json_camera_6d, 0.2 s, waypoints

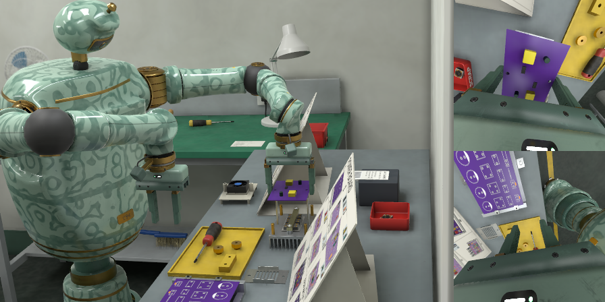R -137 151 1562, 7 96 28, -96 -1 28, 42. L 165 99 1781, 8 95 30, -97 0 25, 97. Base. Camera 754, -8 -95 -29
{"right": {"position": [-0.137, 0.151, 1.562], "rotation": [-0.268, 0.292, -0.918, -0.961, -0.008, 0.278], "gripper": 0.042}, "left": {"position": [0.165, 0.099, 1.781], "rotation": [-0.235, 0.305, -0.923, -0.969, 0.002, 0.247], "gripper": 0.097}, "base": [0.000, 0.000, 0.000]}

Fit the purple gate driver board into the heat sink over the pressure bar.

{"right": {"position": [-0.137, 0.151, 1.562], "rotation": [-0.268, 0.292, -0.918, -0.961, -0.008, 0.278], "gripper": 0.042}, "left": {"position": [0.166, 0.098, 1.784], "rotation": [-0.234, 0.308, -0.922, -0.969, 0.002, 0.246], "gripper": 0.087}, "base": [0.000, 0.000, 0.000]}
